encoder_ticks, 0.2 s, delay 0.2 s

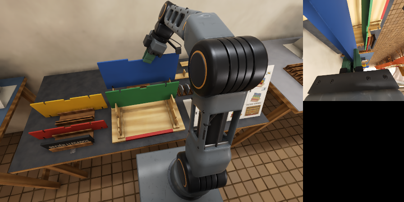R joints 0 15 90 29 78 82, 509 89 339, -2 47 -88, -100 -3 1, 6. Torso joints 462. Base. Camera 12 154 720, 57 -10 -81, -17 -99 0
2047,2223,3068,2374,2933,2977,6,462,0,0,2048

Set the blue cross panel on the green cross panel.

2048,2233,3100,2380,2897,2955,0,462,0,0,2048
